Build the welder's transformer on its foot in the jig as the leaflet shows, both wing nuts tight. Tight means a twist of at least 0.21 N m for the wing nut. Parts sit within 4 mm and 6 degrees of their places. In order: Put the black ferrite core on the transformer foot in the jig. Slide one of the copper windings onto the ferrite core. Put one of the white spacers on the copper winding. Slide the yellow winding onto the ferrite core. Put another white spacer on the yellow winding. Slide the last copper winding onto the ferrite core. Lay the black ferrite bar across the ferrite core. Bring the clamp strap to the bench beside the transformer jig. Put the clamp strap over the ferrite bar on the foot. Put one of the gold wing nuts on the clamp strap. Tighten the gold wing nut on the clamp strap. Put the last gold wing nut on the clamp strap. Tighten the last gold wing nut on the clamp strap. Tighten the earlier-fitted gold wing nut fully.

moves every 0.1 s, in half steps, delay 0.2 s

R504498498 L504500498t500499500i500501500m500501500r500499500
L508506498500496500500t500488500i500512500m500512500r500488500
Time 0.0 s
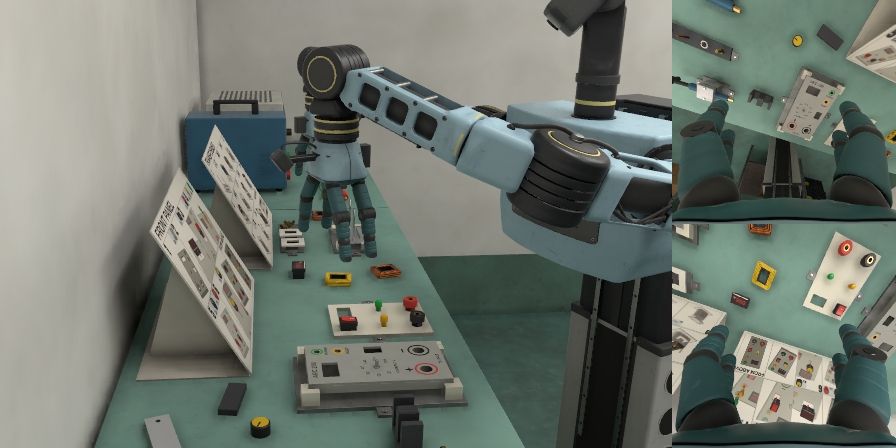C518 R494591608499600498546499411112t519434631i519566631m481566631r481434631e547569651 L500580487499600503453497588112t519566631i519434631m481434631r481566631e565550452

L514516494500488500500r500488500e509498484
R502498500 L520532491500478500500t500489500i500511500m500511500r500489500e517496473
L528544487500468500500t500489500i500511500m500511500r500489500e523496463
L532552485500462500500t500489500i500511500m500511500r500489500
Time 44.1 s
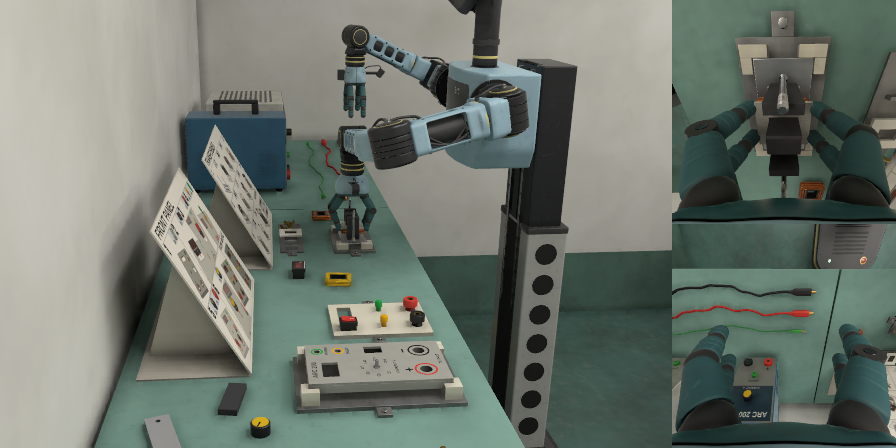C518 R515591812499600498512499401112t519434631i519566631m481566631r481434631e580568833 L509644695497600501401497490052t519534631i519465631m481465631r481534631e530577622

hold
hold
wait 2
Lt500496499i500507499m500507499r500493499
Lt500499500i500501500m500501500r500499500
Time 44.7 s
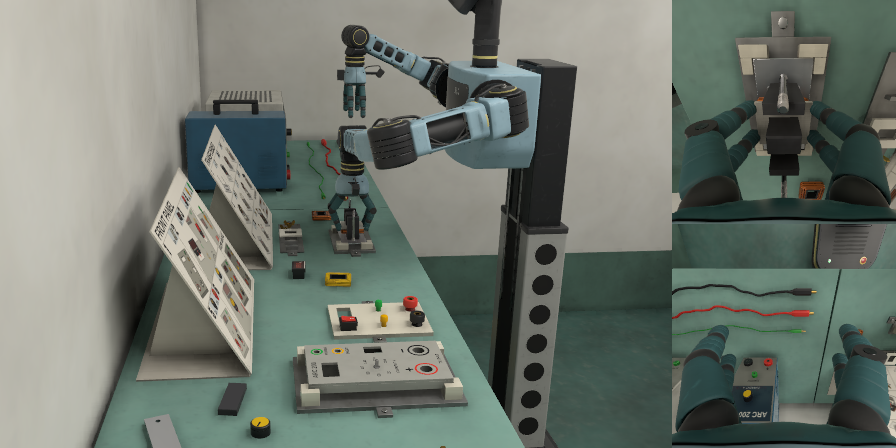C518 R515591812499600498512499401112t519434631i519566631m481566631r481434631e580568833 L509644695497600500401497490056t519535631i519463631m481464631r481536631e530577622

Lt500502500i500498500m500498500r500502500
Lt500504500i500496500m500496500r500504500
Lt500508500i500493500m500493500r500508500
Lt500509500i500491500m500491500r500509500
Li500494500m500494500r500506500
Li500498500
hold
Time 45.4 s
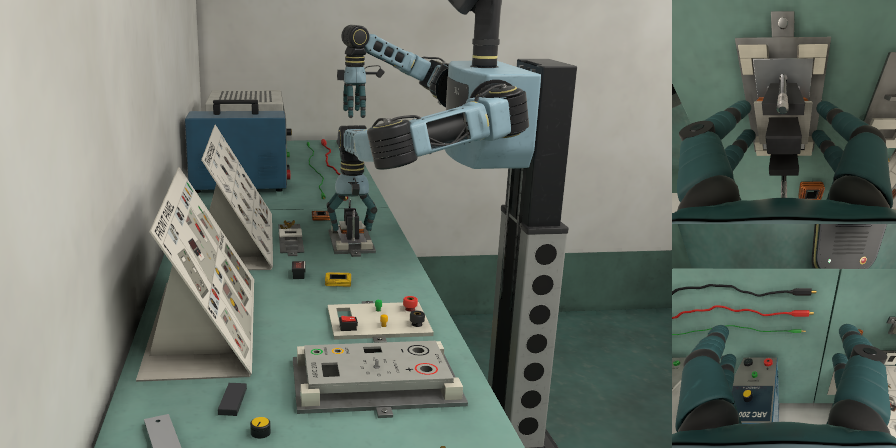C518 R515591812499600498512499401112t519434631i519566631m481566631r481434631e580568833 L509644695497600500401497490073t519545631i519455631m481456631r481544631e530577622

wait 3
L502480498
L500460500
L502436500
L502422498
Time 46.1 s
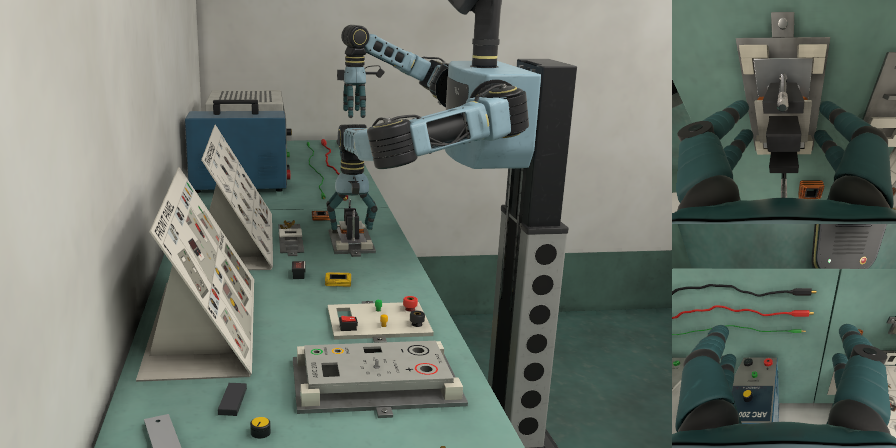C518 R515591812499600498512499401112t519434631i519566631m481566631r481434631e580568833 L509642695496600501401497490073t519545631i519455631m481456631r481544631e530576622

L502418490
L501426478
L497450454498502500500
L494472432498504500500
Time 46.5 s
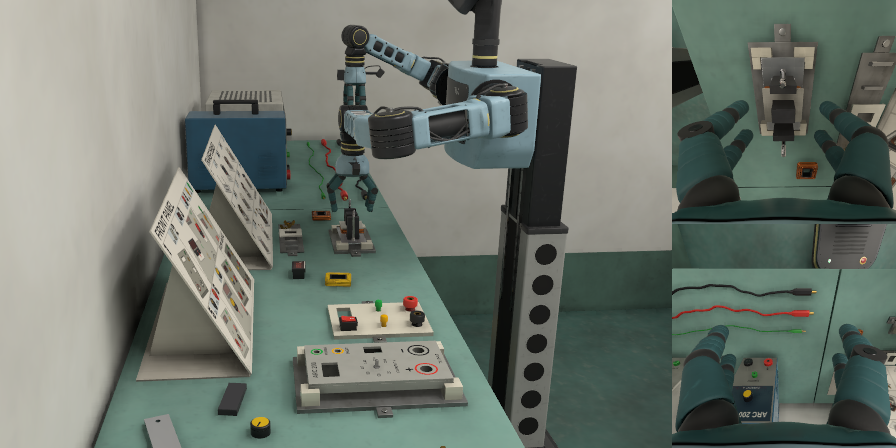C518 R515591812499600498512499401112t519434631i519566631m481566631r481434631e580568833 L509628694496600501401496490073t519545631i519456631m481456631r481544631e530570620

L491490416500506498500
L491498408500506498500
L489502404
L489504404498504500500
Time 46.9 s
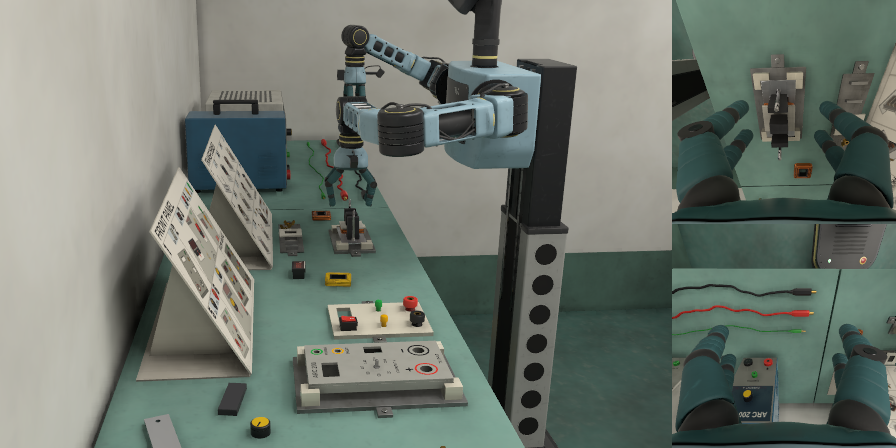C518 R515591812499600498512499401112t519434631i519566631m481566631r481434631e580568833 L507625680497600501400497493073t519545631i519456631m481456631r481544631e535569610

L489504406498504500500
L489502406498506500500
L489502406
L489502406500506500500
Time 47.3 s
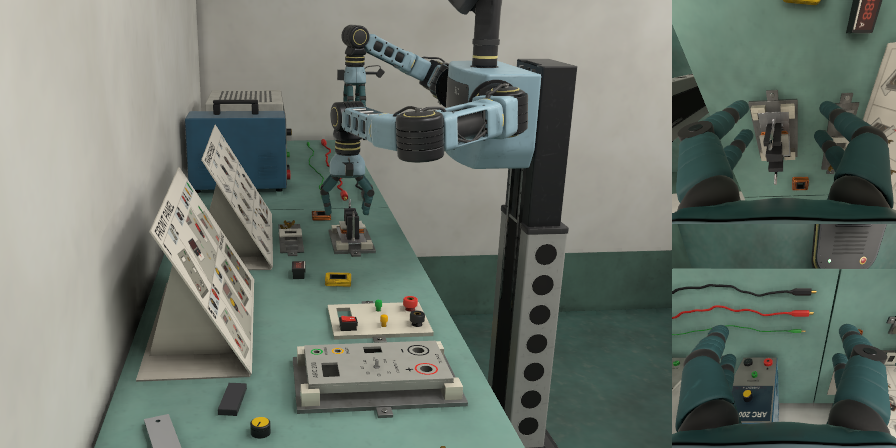C518 R515591812499600498512498401112t519434631i519566631m481566631r481434631e580568833 L505626663497600501400497496073t519545631i519456631m481456631r481544631e544568599

L489504406
L489504406498506500500
L489504406
L489506410498504502500
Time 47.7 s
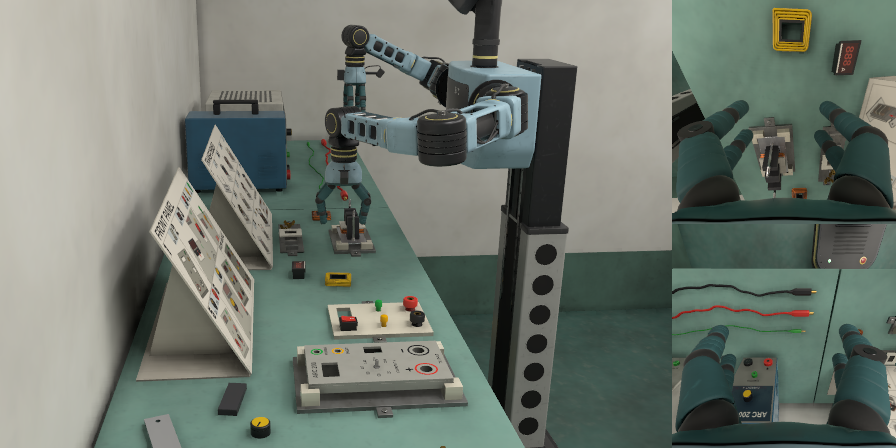C518 R515591812499600498512499401112t519434631i519566631m481566631r481434631e580568833 L503626649497600501400497499073t519545631i519456631m481456631r481544631e553568591

L493518418500504502500e541496475
Re498500500 L496536430
L500556446
L503570460
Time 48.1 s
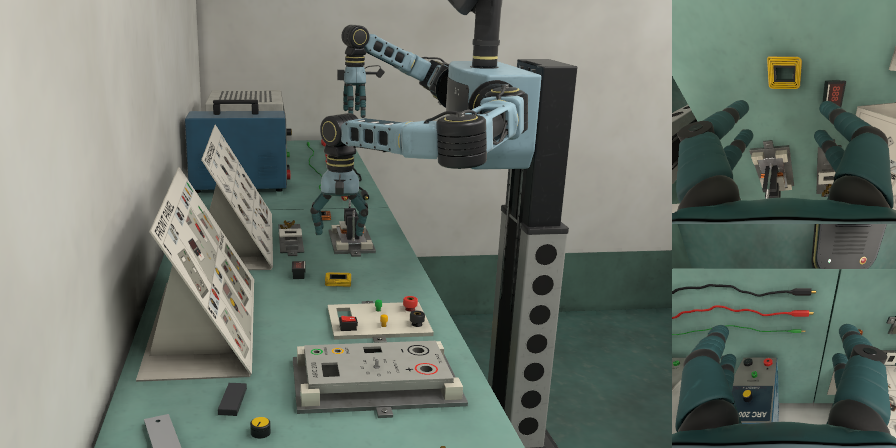C518 R515591812499600498512499401112t519434631i519566631m481566631r481434631e579569833 L501630635497600501400497501073t519545631i519456631m481456631r481544631e561568586

L505566472
L503550482
L502528490
hold
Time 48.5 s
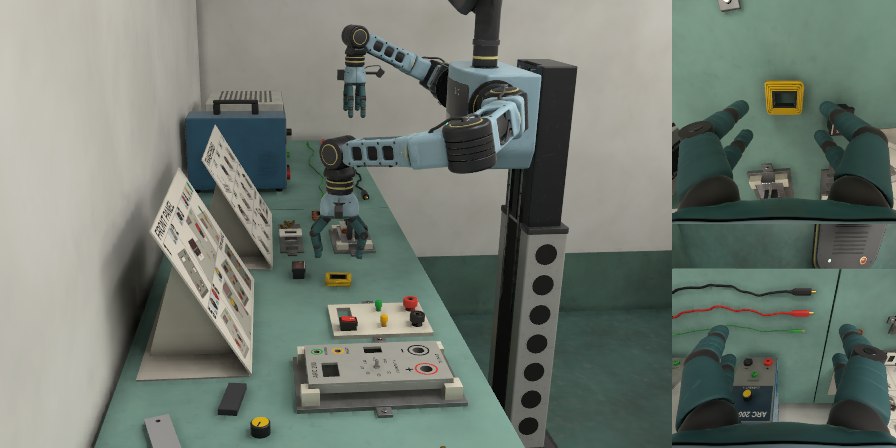C518 R515591812499600498512499401112t519434631i519566631m481566631r481434631e580568833 L501640630497600501400497502073t519545631i519456631m481456631r481544631e563570585

hold
hold
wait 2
L502500500
hold
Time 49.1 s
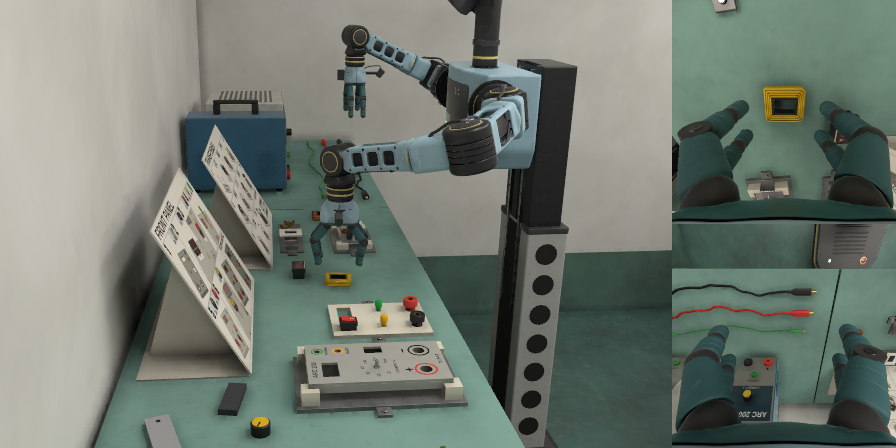C518 R515591812499600498512499401112t519434631i519566631m481566631r481434631e580568833 L501642629496600501400496501073t519545631i519456631m481456631r481544631e563571585

hold
L502508500
L502518500
L504530498
L502536496
L502540496
L502540498500500500500
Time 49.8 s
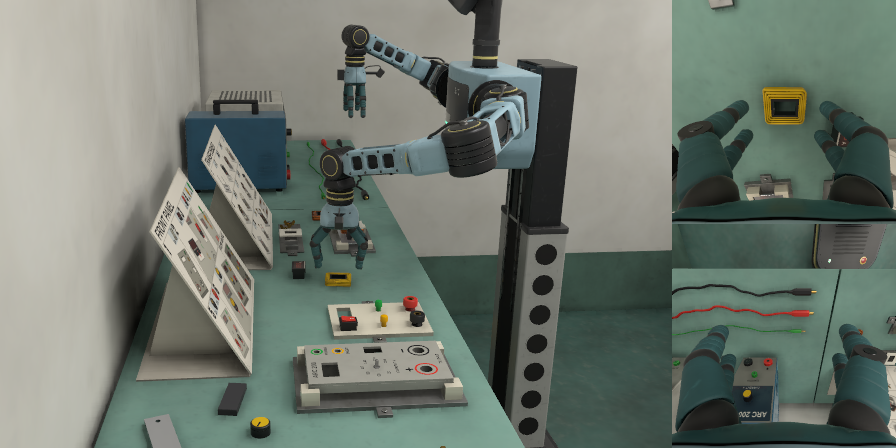C518 R515591812499600498512499401112t519434631i519566631m481566631r481434631e580568833 L501645629497600501400497501073t519545631i519456631m481456631r481544631e563572586

L504534498
L504524498
L502512498500500500500
hold
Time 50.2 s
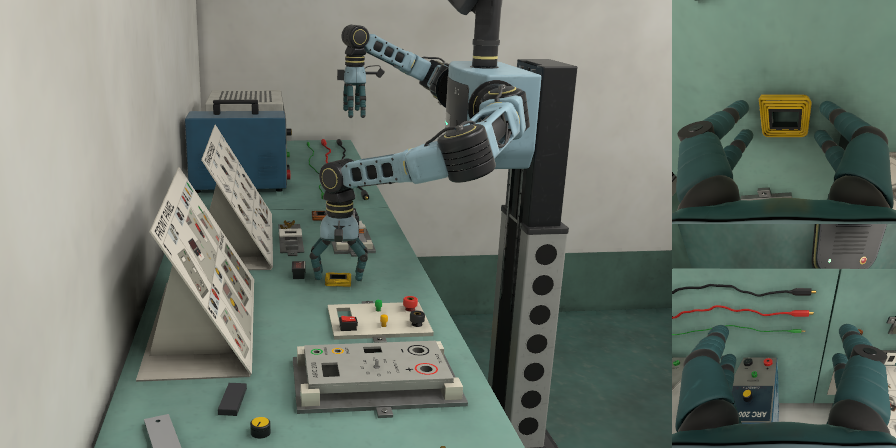C518 R515591812499600498512499401112t519434631i519566631m481566631r481434631e580568833 L502652629497600501400497502073t519545631i519456631m481456631r481544631e562574586

L502502500
L502500500
hold
hold
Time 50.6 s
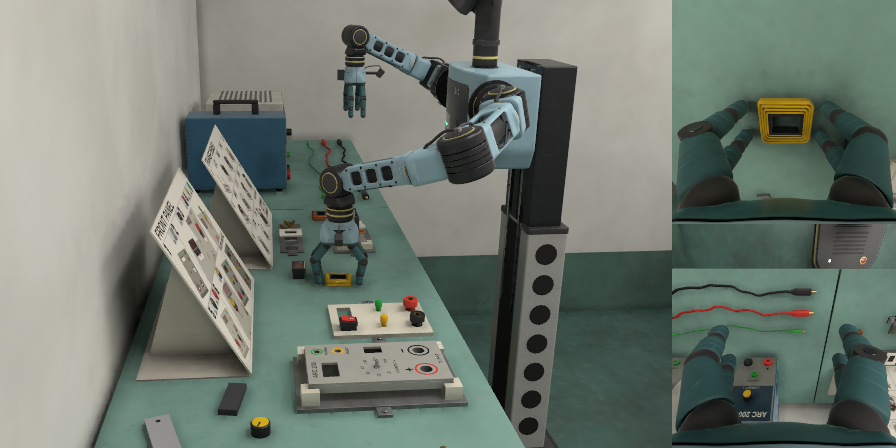C518 R515591812499600498512499401112t519434631i519566631m481566631r481434631e580568833 L502653629497600501400497502073t519545631i519456631m481456631r481544631e562574587

Lt500494500i500505500m500505500r500495500
hold
Lt500494500i500505500m500505500r500495500
Lt500495500i500505500m500505500r500495500
Lt500495500i500505500m500505500r500495500
Lt500500501i500505500m500505500r500495500
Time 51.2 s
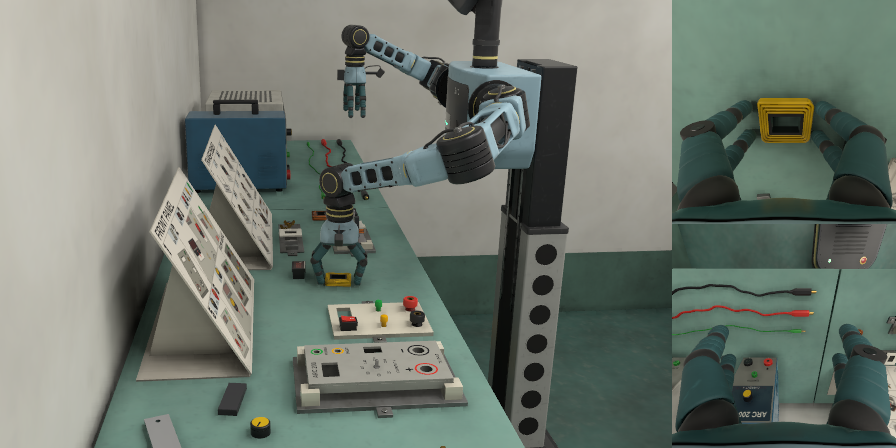C518 R515591812499600498512499401112t519434631i519566631m481566631r481434631e580568833 L502653629497600501400497502061t519538631i519461631m481461631r481539631e562574587

Lt500501500i500505500m500505500r500495500
Li500501500m500505500r500500501
Lt500498500i500503500m500502500r500497500
Lt500493500i500509499m500509499r500490499
Lt500489498i500516497m500515497r500483497
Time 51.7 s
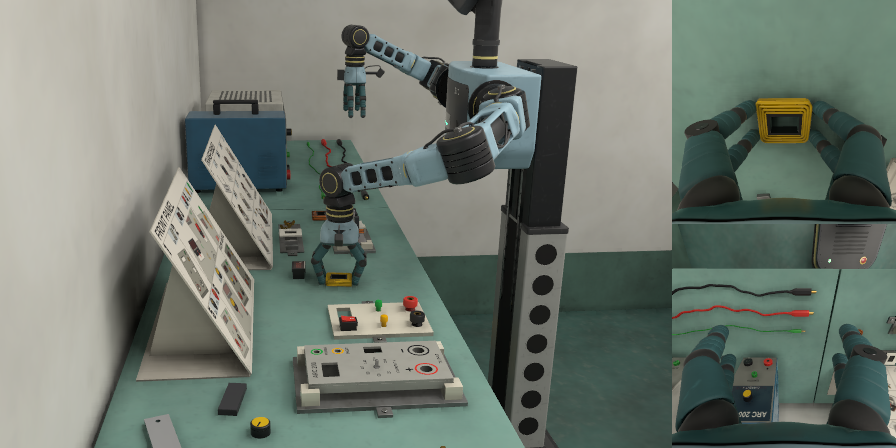C518 R515591812499600498512499401112t519434631i519566631m481566631r481434631e580568833 L502653629497600501400497502056t519537631i519465631m481465631r481537631e562574587

Lt500489498i500518497m500518497r500481497
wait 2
L502482500
L502462500
L504440504
L506428510
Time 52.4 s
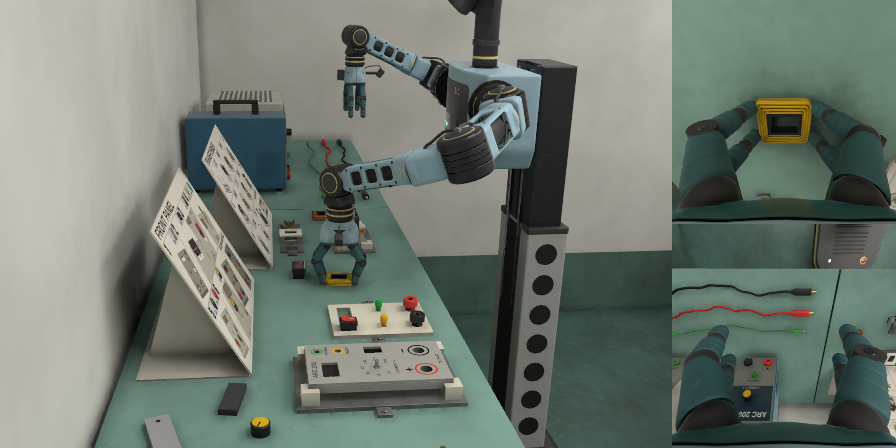C518 R515591812499600498512499401112t519434631i519566631m481566631r481434631e580568833 L502652629497600501400497502053t519535631i519466631m481466631r481535631e562574586

L507432528500498500500
L508444548500496500500
L512456566
L514464576500494500500
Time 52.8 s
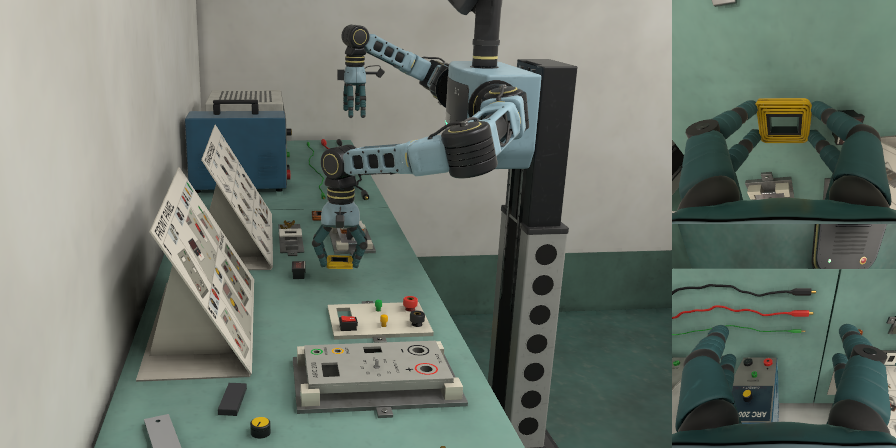C518 R515591812499600499512499401112t519434631i519566631m481566631r481434631e580568833 L502640633496600501400496500053t519535631i519466631m481466631r481535631e562571586

L515466581500494498500
L517466581500494498500
L517464581502494500500
L517466581502494500500
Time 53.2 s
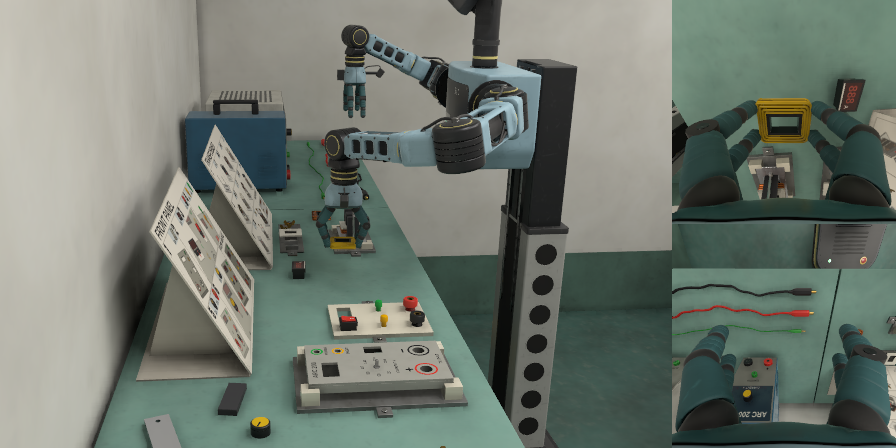C518 R515591812499600499512499401112t519434631i519566631m481566631r481434631e580568833 L504635645497600500400497498053t519535631i519466631m481466631r481535631e556570590

L517466583502494500500
L515466583500494500500e449488542
L515466581500494500500
L515468581
